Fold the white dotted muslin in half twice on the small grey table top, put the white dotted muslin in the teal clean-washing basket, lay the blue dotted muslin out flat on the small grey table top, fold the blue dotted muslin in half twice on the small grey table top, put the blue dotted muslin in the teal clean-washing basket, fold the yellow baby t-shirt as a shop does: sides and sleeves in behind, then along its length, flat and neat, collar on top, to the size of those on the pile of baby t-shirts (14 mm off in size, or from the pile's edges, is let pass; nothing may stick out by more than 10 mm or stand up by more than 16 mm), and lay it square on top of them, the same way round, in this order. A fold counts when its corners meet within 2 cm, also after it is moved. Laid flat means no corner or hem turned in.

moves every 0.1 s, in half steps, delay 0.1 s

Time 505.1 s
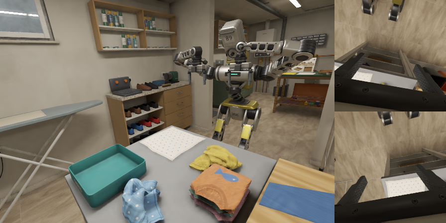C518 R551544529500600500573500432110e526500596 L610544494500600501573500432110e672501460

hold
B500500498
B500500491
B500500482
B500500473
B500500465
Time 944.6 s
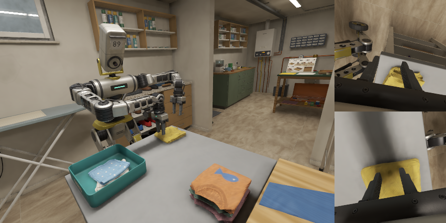C518 R484606463500600500438500579040e425552423 L512595517490599490572500431049e509533594

R500534500
R500534500
R500532500
R500520500
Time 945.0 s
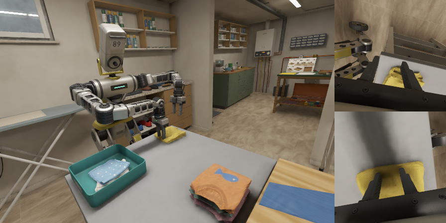C518 R485613463500600500438500578040e424555423 L512594517490599490572500431049e509533593

L500502500
hold
hold
hold
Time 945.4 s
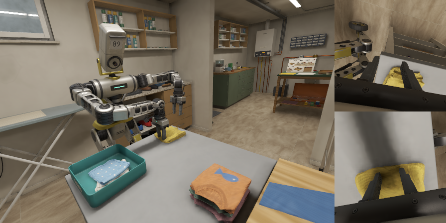C518 R485613463500600500438500578040e424555423 L512595517490599490572500431049e509533593

R500514500498500500500
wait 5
L502500500
hold
hold
L502502498
hold
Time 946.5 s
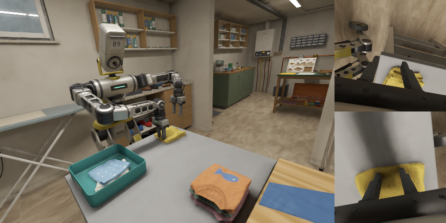C518 R485613463500600500438500578040e424555424 L512595517490599490572500431049e509533593

R498512500
R498502500 L502500500
R500490500
R504474502
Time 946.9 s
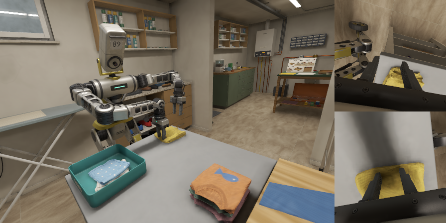C518 R485612463500600500438500578040e424555423 L512595517490599490572500431049e509533593

R508462508
R519460515500500500500
R529468523
R535482528e532478535
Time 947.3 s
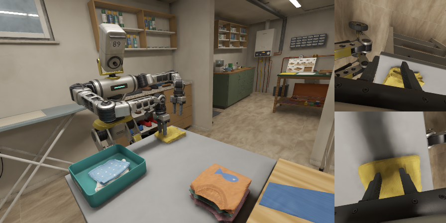C518 R489604467500600500438500578040e428551427 L512595517490599490572500431049e509533593

R539496532e530488541
R537512530e530498545
R531526527e522510541
R521530515
